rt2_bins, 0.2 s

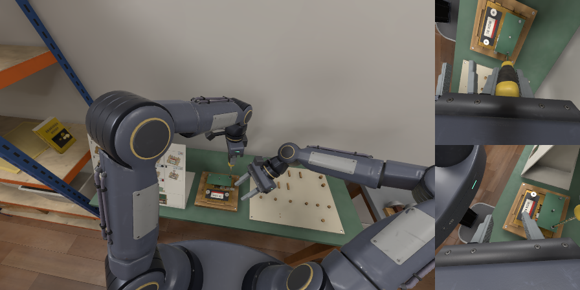R 346 -39 1016, -31 64 -70, 90 44 0, 52. L 449 10 1075, -1 1 -100, 97 26 0, 29. Base. Camera 51 10 1590, 66 10 -74, 14 -99 0

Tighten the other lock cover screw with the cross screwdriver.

0 128 128 128 128 128 128 134 128 128 128 128 128 132 255 128 128 128
